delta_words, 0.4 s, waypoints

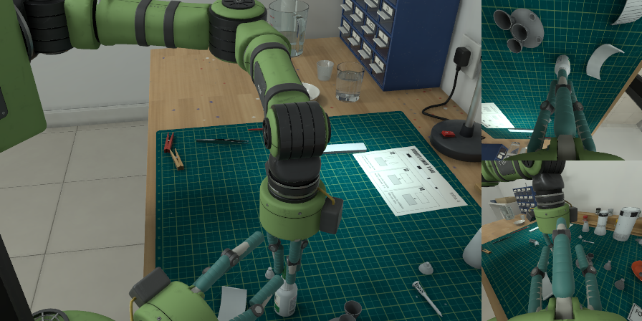R 10 430 410, 68 -7 73, 63 -45 -63, 56. L 60 532 493, 0 100 0, -79 0 -62, 15. Camera 623, -1 57 82, 100 1 0

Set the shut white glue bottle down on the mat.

R right 2 down 1 tipaway 0 L right 1 down 1 tipaway 0 close 15
